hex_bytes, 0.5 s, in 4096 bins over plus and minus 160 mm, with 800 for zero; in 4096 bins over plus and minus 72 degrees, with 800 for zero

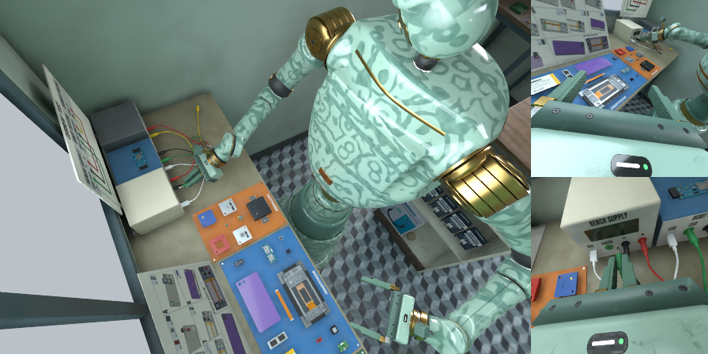R -208 896 409, -72 55 -42, -51 0 86, 10. L 309 785 22, -88 29 37, 38 -3 93, 110. Base. Camera 961, 6 90 44, 100 -7 0

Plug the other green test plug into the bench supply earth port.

78371C8CC7F6809810FFA800800800800800800000800800800
